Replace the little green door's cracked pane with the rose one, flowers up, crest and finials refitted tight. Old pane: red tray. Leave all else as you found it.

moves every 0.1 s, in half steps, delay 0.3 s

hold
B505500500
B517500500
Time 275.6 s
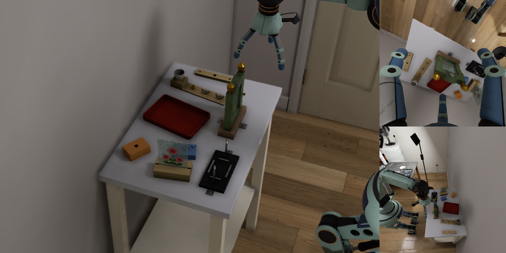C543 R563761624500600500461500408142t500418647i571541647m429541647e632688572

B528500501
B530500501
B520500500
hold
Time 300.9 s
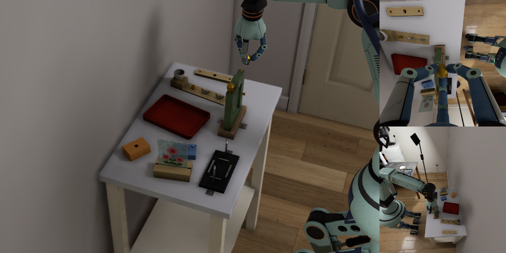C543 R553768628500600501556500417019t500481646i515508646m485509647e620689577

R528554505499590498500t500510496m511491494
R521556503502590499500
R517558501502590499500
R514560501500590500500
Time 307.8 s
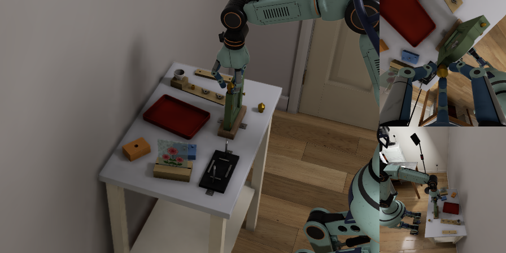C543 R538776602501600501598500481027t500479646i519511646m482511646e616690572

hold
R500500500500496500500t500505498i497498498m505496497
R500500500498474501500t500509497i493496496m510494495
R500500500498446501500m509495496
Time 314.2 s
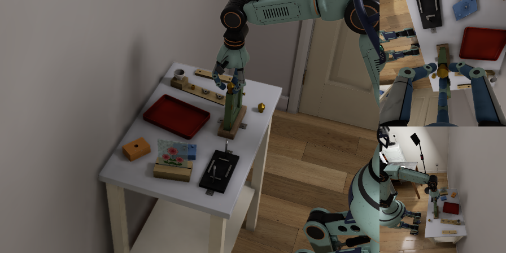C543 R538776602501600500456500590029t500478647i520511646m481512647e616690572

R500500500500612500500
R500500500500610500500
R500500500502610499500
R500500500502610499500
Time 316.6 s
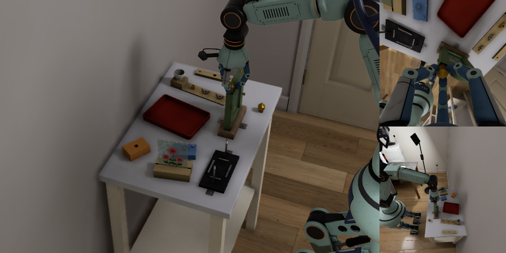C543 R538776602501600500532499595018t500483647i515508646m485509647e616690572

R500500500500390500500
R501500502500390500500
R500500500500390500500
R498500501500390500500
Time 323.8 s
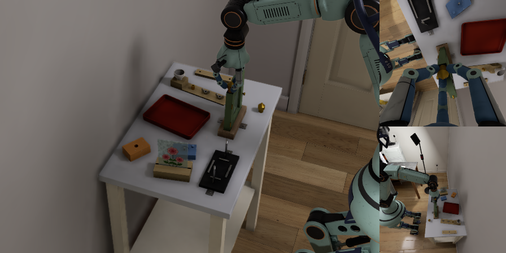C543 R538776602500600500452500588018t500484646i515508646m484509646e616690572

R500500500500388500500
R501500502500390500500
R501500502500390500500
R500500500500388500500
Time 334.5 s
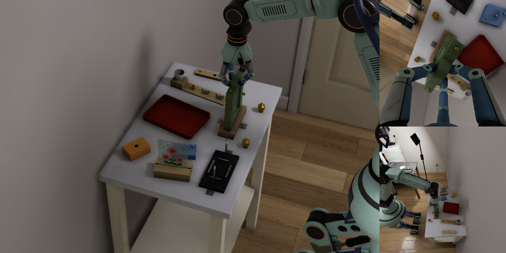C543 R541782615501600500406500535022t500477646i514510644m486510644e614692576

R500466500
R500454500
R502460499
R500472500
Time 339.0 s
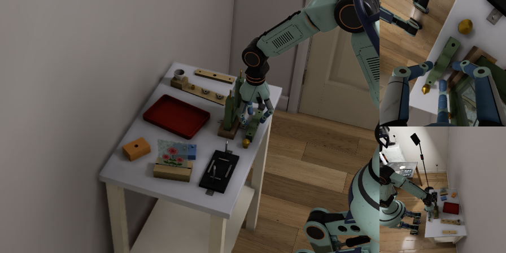C543 R559812609504600499407504537045t500469647i526515647m474516647e612693578

R484402506501552502500t500506500i496497500m505497500
R475406508501554502500t500504500i496498500m504497500
R465416512501556502500t500504499i496498499m504497499
R459438514501556502500t500501500i497499500m502499500
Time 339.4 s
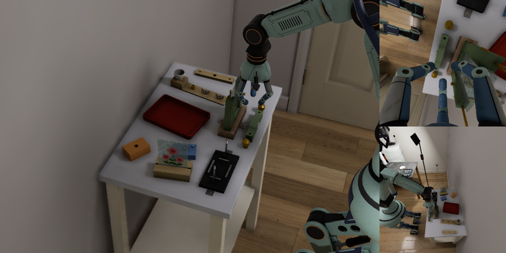C543 R557792609503600499420503560036t500475647i523513647m478513647e621688573

R459464514501556502500
R464496513501552502500
R472522511500546500500
R482528507500534500500
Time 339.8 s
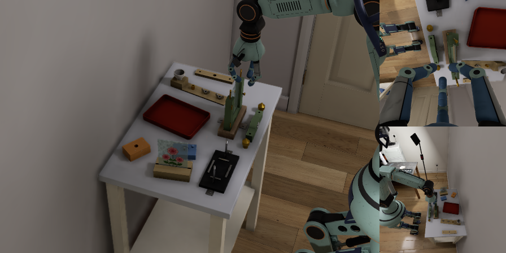C543 R549776612501600500452501588028t500478647i519511646m481511647e622687572

R493524504501520502500
R500514500501510502500
hold
R500502500
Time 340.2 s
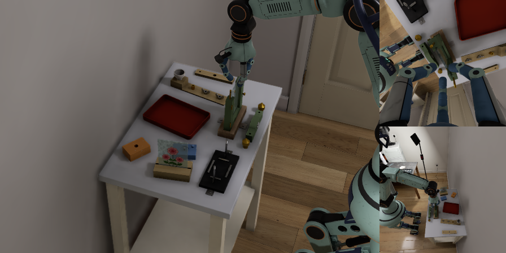C543 R544779614501600500481500598028t500478647i519511647m481511647e617690575

hold
hold
hold
R500502500
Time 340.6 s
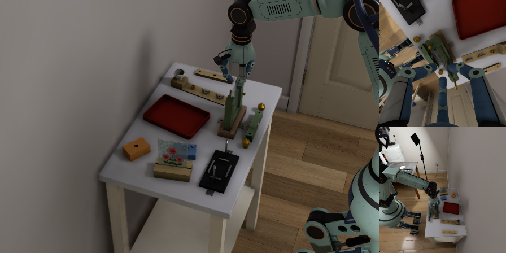C543 R544780614500600500484500599028t500478647i519511647m481511647e617690575

R500508500
R500520500
R500526500
R500524500
R500518500t500505500i496497500m504497500
R498510501t500504498i495497498m505497498
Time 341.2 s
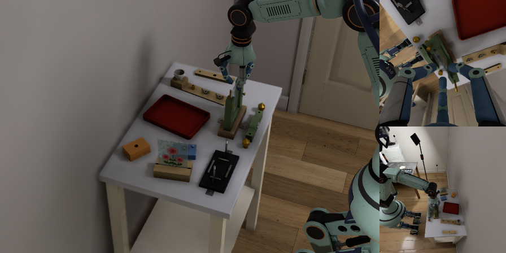C543 R544783614500600500483500599028t500478647i519511647m481511647e616690575

R496502501t500504500i497498500m504498500
R496500501t500504499i495497498m505497498
Rt500501501i500500501m500500501
Rt500504499i495497498m505497498
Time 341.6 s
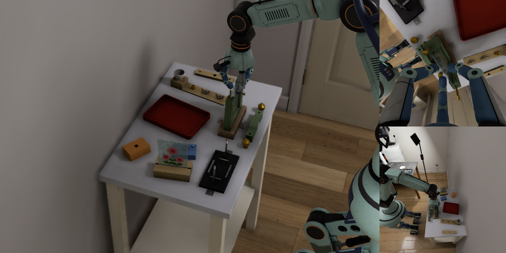C543 R544787614500600500483500599021t500481646i516509646m484509647e615691576

Rt500504500i498499501m503498501
Rt500504500i497498501
Rt500503501i498499501m502499501
Rt500504500i496498500m504498500
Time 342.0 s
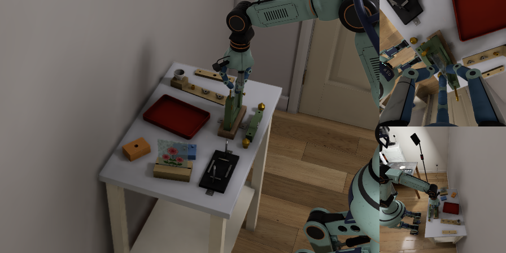C543 R544787614500600500483500599015t500484646i513508646m487508646e614691576

Rt500505500i496497500m505497500
Rt500501500i500499500m505497500
Ri498499499
Rt500505497i492495495m507497495
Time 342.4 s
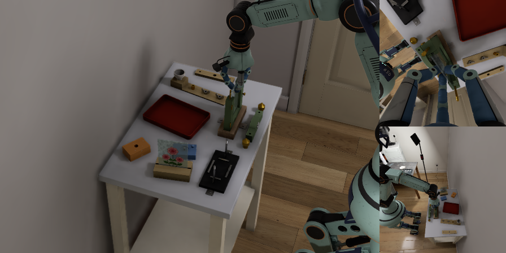C543 R544787614500600500483500599007t500489647i510506647m490506647e614691576

Rt500511494i485492491m512494491
Rt500513493i482490489m516492488
hold
hold
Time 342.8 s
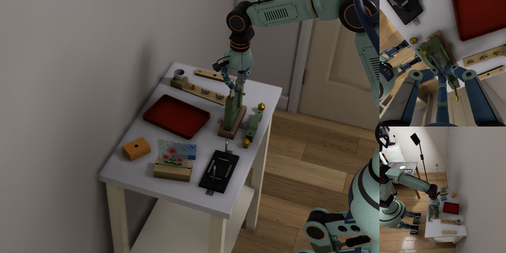C543 R544787614500600500483500599002t500491646i510505647m493503647e614691576

R500490500
R500476500
R500460500
R500446500
R500438500i483490489
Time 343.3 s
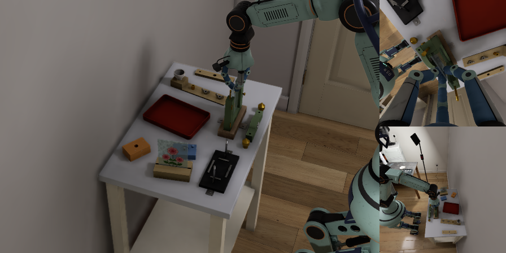C543 R543786614500600500483500599000t500492646i509505646m494502646e615691576

R500438500
R500438500
R500438500
R500440500
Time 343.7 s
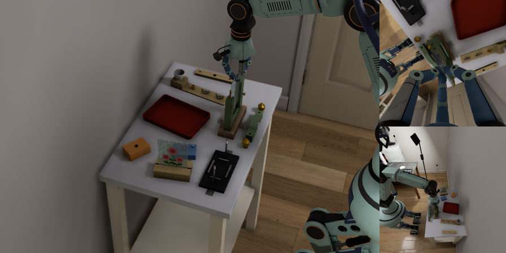C543 R543775614500600500483500599000t500493646i509505647m494502645e617689575

R500444500
R500456500
R500472500
R500486500
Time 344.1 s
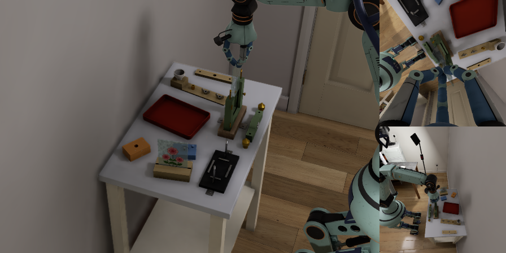C543 R543762614500600500483500599000t500493646i509505647m494502645e619688574

hold
hold
hold
R496490501501502502500
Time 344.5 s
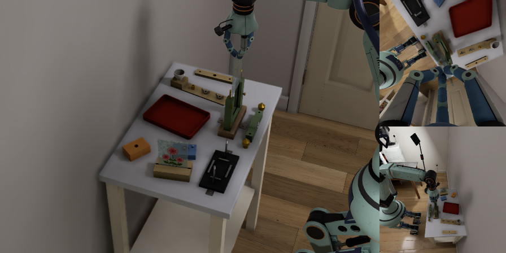C543 R543755614500600500483500599000t500493646i509505647m494502645e620688573

R486478502502504506500
R458478507505504509500
R430484511508506512500
R410502515509508513500
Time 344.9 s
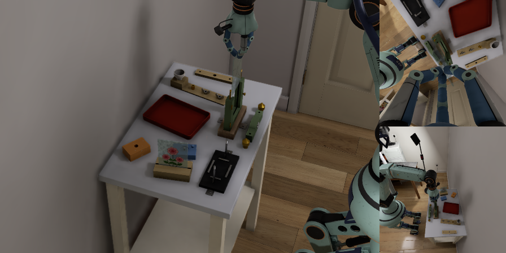C543 R543754614500600500484499599000t500493646i509505647m494502645e620688573

R398518517509508516500
R395532517509508516500
R400544516509508516500
R405556516507508518500
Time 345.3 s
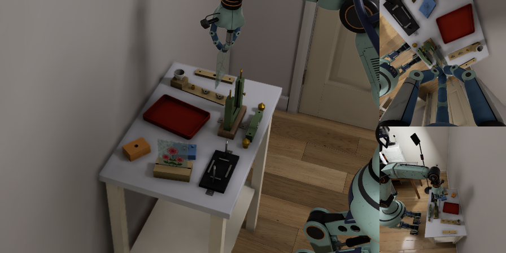C543 R529751617492600506489493599000t500493645i509505647m494502645e613692576

R412564515507508518500
R422576514507508518500
R433586511507508518500
R453588507507508518500
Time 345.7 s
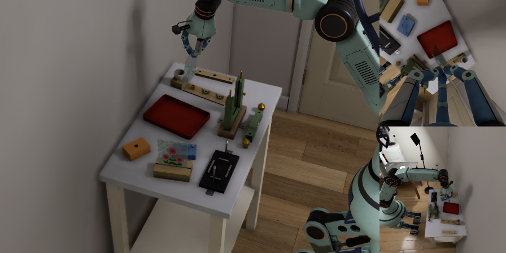C543 R507760621482598512496487599000t500493645i509505647m494502645e599702580

R471584504506508516500
R486564502506506513500
R496540501
R500518500501502504500
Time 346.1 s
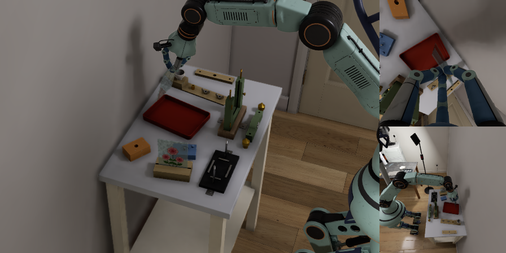C543 R493778623471594519504482598000t500493645i509505647m494502645e591709581

hold
R503500500
hold
R500500500
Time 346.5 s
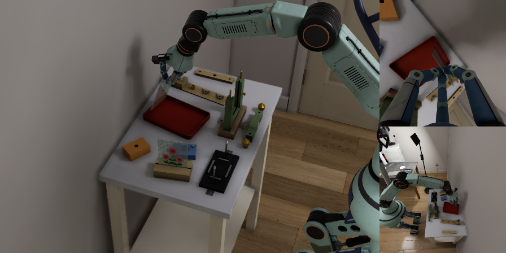C543 R490787624466592522508480598000t500493646i509505647m494502645e591709581

R496506501501498502500
R493514501
R493522501503500503500
R496526501504500505500
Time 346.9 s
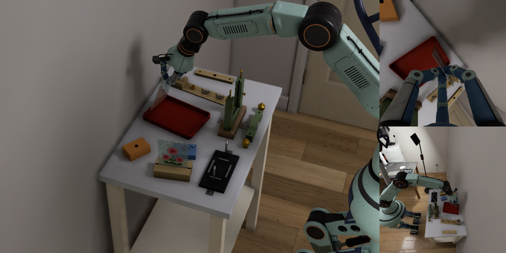C543 R491788624466591522508480598000t500493645i509505647m494502645e591709581

R498526501504500505500
R502522499502500506500
R512522492
R521520487
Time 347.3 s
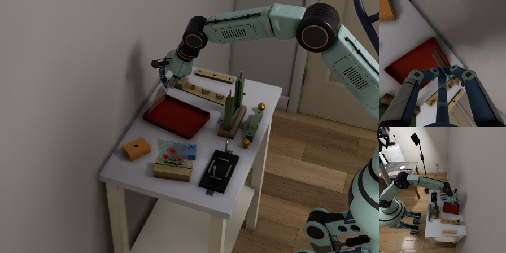C543 R489792624464590524508478597000t500493645i509505647m494502645e590710581

R522518486
R521520487t500508495i487492492m511495493
R519522489t500503499i495497498m504498498
R519522489t500499500i501501500m499501500
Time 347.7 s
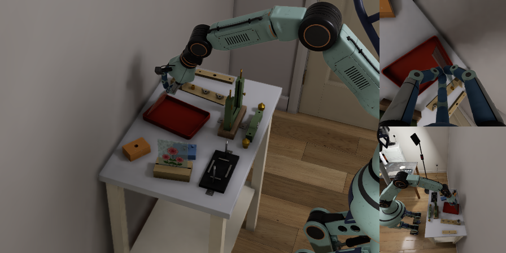C543 R491797623461589525509477597000t500493646i509505647m494502645e591708580

R519522489t500497500i503502500m498502500
R516522491t500500499i500500499m501500499
R513524491t500499499i501501499m499501499
R513524491t500494500i504503500m494504500
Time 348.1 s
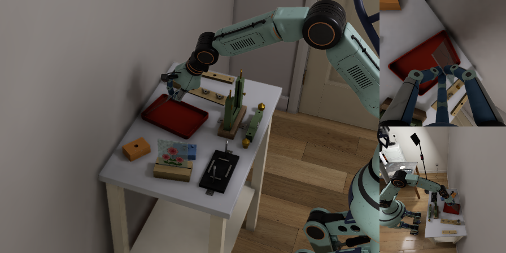C543 R496801620461589525509477597002t500491646i510506647m493502646e593706579

R512526492t500488500i509506500m488508500
R510526494t500491501i506504500m492507501
R509526495t500492501i506503500m492506501
R507524496t500494500i505503500m494505501
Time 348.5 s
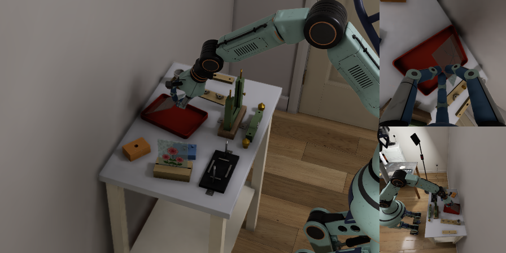C543 R499806618462589525509477597008t500488646i513507646m491504645e594706578

R507526496t500495500i505502500m493505500
R506526498t500495500i505503500m493505500
R503526497t500496500m496503500
R503526497t500495500i504502500m497502500
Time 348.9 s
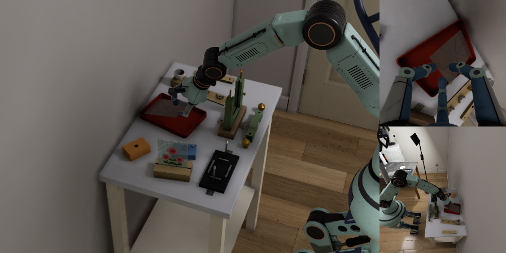C543 R501812617462589524509477597031t500476646i520512646m479511646e593706579

R502524499499500496500t500497500
R500518500496500493500
R503514500491500487500
R504508499487500479500
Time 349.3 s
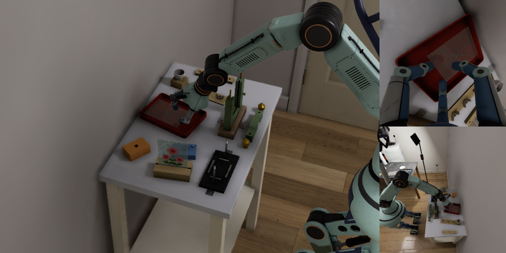C543 R502818616462589524509477597044t500470646i525515646m473516646e591708579

R503506497485500473500
R503506497484500472500m500499500
R503506497483500475500t500498501
R503506497486500478500m500499501
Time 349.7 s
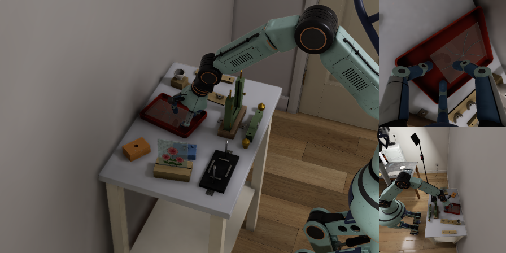C543 R503821616471594519507482598046t500470646i527515646m473516646e588712581

R502504499490500485500
Rt500498501m499500501
hold
Rt500498500
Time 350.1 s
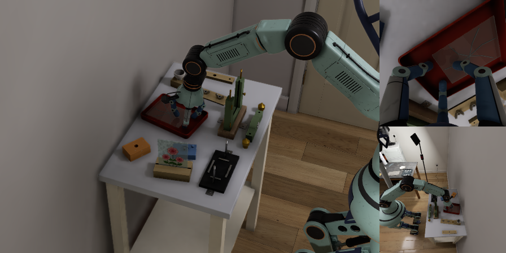C543 R504822615489599508505493600046t500469646i527516646m473516646e583719583

R500502500
R500492500m498500500
R500478500t500500501
R499452496t500501500m499500500
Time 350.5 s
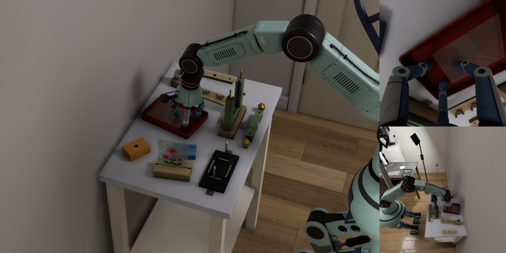C543 R504822615492600506504495600047t500468647i527516646m474516647e582721584

R498430491
R496416474499502498500m501500500
R493414456497504497500t500506500i496498500m505498500
R490418437497504497500
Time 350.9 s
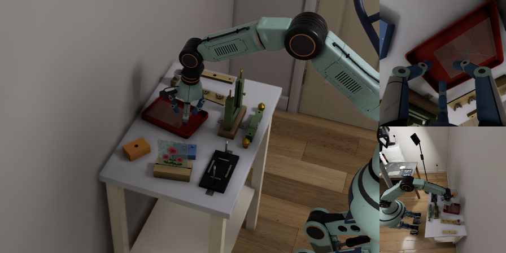C543 R504814614492599506504495600048t500468647i527516646m472516647e584718583

R487430427499504496500t500506500i496498500m505497500
R487442418499506496500t500506500i496498500m505497500
R486452411496506495500i496498500m504497500
R484460405496506495500t500501499i499500500m501499499
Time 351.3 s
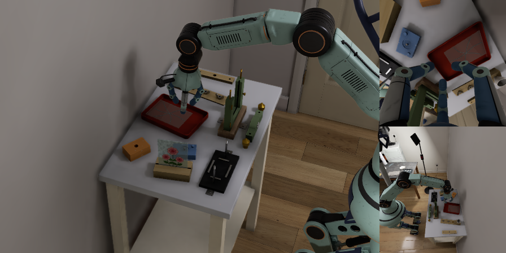C543 R502796604493600505507496600039t500473647i524514646m476514647e587712578

R484468403496506495500t500505498i495497498m506496497
R484480403496506495500t500501500i498499500m501500500
R484490400497506497500t500500501
R486504411497504497500t500498501
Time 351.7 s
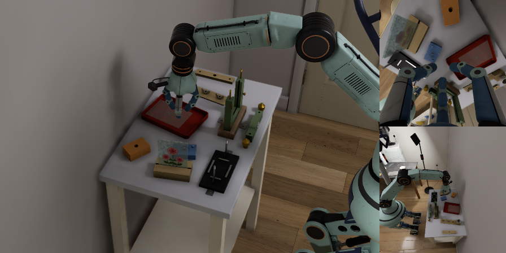C543 R499786584496600503512497599030t500478646i521512646m480511646e586711571

R488516428497504497500
R492524457497504497500
R494522478
R499514493
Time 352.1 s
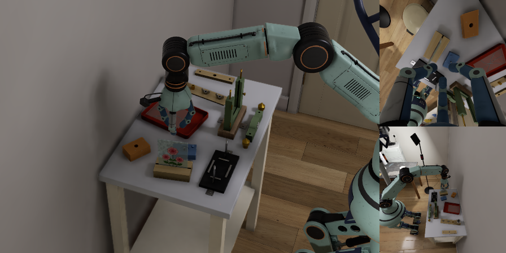C543 R496785563499600502515498599027t500478647i519511646m481511646e583713562

hold
hold
hold
R498504501
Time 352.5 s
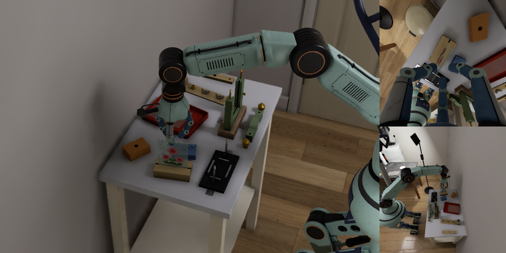C543 R495789559500600501517499599028t500478647i519511646m481511646e581716560

R498508501499502498500
R499518498
R499526498
R500524500
R500518500t500505500i496498500m504497500
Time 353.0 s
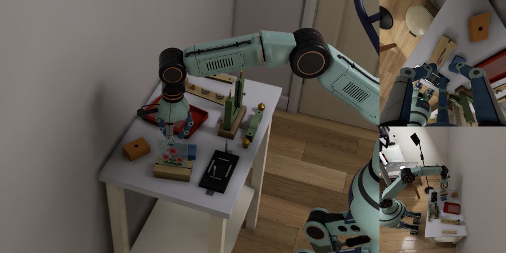C543 R495790559501600500517499599028t500478647i519511646m481511646e581716560

hold
R499502496t500502500i499499500m501499500
Rt500505498i494496497m507496497
Rt500505500i496498500m504498500
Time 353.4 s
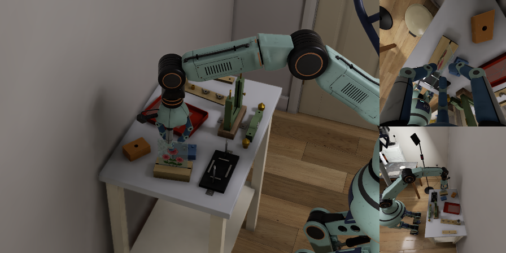C543 R495794559501600500517500598026t500479647i518511646m482511647e580717560

Ri497498501
Rt500503500i498499501m502499501
Rt500505500i497498500m504498500
Ri496497500m504498500
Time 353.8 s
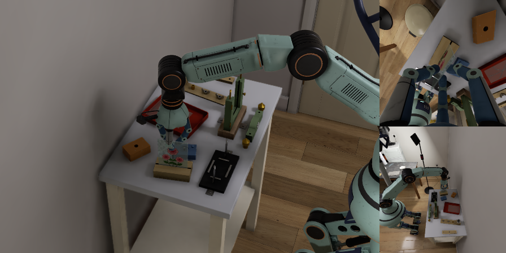C543 R494795558501600500518500598013t500486646i513508645m488507645e580717560

Rt500500501i496498500m504497500
Rt500499500i501500500m505497500
Rm505496499
Rt500506497i494496497m506496496
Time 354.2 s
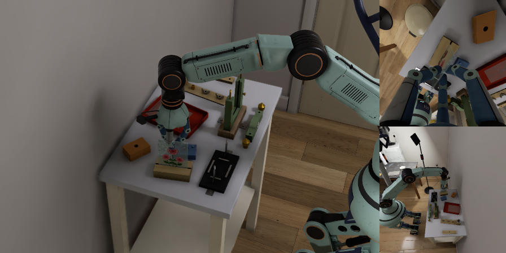C543 R494795558501600500517500598007t500490647i511506647m490506647e580717560

Rt500515492i484490490m515491489
Rt500521488i476486483m522486482
Rt500522487i476486481m523485480
Ri477486482
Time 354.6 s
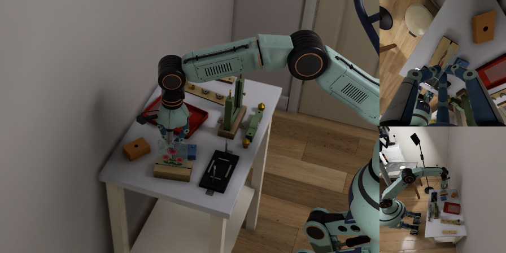C543 R495795558501600500517500598004t500489647i510505646m494504647e580717560

hold
hold
R500488500
R500474500
R501452502500498500500
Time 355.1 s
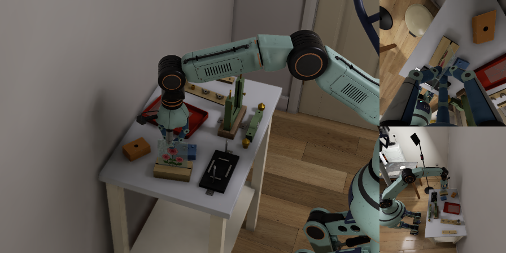C543 R494795558501600500517500598000t500491646i506504645m495504646e580717560

R504432505500494500500
R514414517500484500500
R525410529502474499500
R537416542503462497500
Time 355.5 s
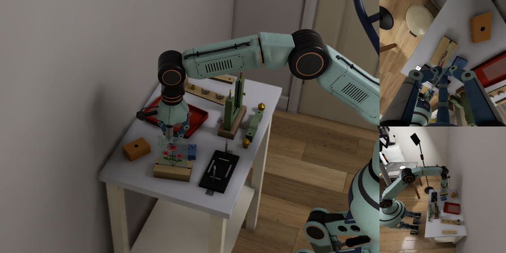C543 R494789558501600500517500599000t500491646i506504645m495504646e580716560

R545426551505454496500
R551436559503450495500
R555444566503450495500
R559452568503450495500
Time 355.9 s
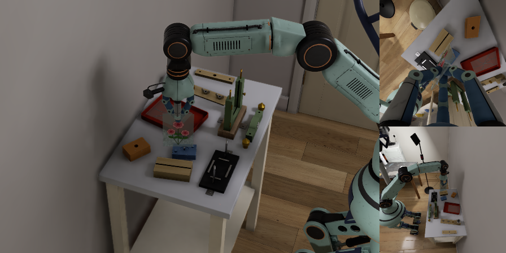C543 R500771564501600501498499600000t500491646i506504645m495504646e586710562

R562456571503450495500
R563464572503450495500
R563470575502450493500
R564474577502450493500
